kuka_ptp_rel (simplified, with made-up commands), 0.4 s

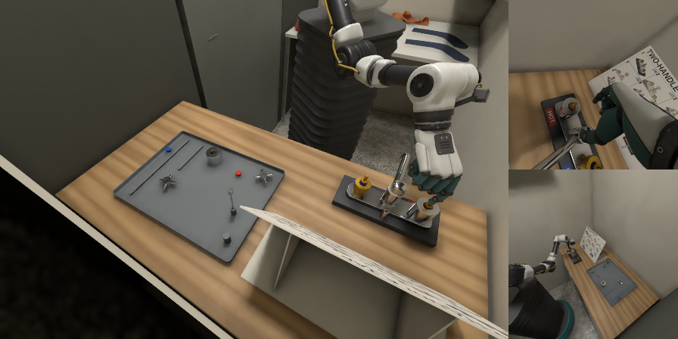R joints 40 -1 71 -9 -74 13, 644 -249 146, 0 0 -100, 97 -23 0, 42, tips 15 8 124, 15 86 126, 6 43 75, -10 41 66, -21 40 59. Torso joints 448. Base. Camera 805 -705 589, -61 20 -76, 36 93 -4

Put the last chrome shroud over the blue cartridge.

PTP_REL {A1 -9.95, A2 6.38, A3 15.82, A4 -1.80, A5 -9.03, A6 11.66}
GRIP(41.6)
